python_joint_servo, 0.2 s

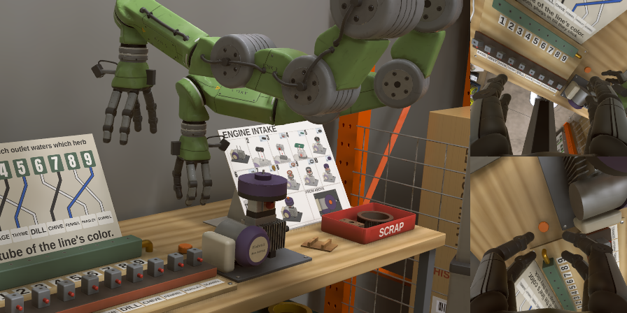R joints -4 15 45 35 141 117 4, 597 -166 146, 0 0 -100, -77 64 0, 44, tips 18 -30 147, 18 30 147, -18 30 146, -18 -30 146. L joints -15 34 52 25 124 143 -123, 628 51 329, 0 0 -100, 14 -99 0, 126, tips 18 74 147, 18 -74 147, -18 -74 147, -18 74 147. Torso joints 838. Base. Camera -260 1416 635, 42 -88 -21, -90 -44 5
right.servo_j([-0.063, 0.266, 0.777, 0.616, 2.457, 2.039, 0.074])
right.gripper.move(0.044)
right.move_thumb(0.018, -0.030, 0.147)
right.move_index(0.018, 0.030, 0.147)
right.move_middle(-0.018, 0.030, 0.146)
right.move_ring(-0.018, -0.030, 0.146)
left.servo_j([-0.264, 0.594, 0.902, 0.436, 2.158, 2.493, -2.145])
left.gripper.move(0.126)
left.move_thumb(0.018, 0.074, 0.147)
left.move_index(0.018, -0.074, 0.147)
left.move_middle(-0.018, -0.074, 0.147)
left.move_ring(-0.018, 0.074, 0.147)
torso.move(0.838)
base.move(0.000, 0.000, 0.000)

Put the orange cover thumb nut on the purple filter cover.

right.servo_j([-0.075, 0.342, 0.688, 0.568, 2.502, 1.942, -0.002])
right.move_thumb(0.018, -0.030, 0.146)
right.move_index(0.018, 0.030, 0.146)
left.servo_j([-0.264, 0.595, 0.901, 0.435, 2.159, 2.493, -2.145])
